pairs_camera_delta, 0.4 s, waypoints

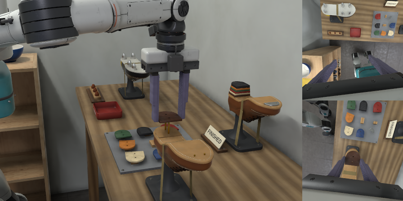R 43 35 875, -1 94 35, 96 -9 28, 57. L -333 -351 1241, -2 94 34, 47 31 -83, 128. Camera 531, 2 -94 -34

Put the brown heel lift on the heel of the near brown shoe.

R: position x=+0 y=+10 z=+3 grip=-7 | L: position x=+0 y=+0 z=+0
